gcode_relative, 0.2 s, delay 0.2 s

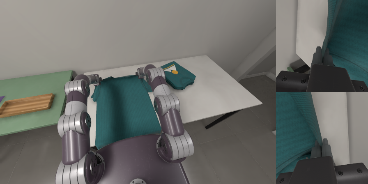R 745 -201 880, 67 0 -75, 75 -5 66, 6. L 748 192 881, 66 -1 -75, -75 -4 -66, 7. Base. Camera 17 -17 1562, 60 -14 -79, -23 -97 0

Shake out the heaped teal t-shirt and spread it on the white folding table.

T1 G91 G1 X7.3 Y-0.7 Z-9.5 A2.3 B-0.6 C-2.9 S4.7
T2 G91 G1 X8.7 Y0.0 Z-8.5 A-2.2 B-0.3 C2.4 S4.5
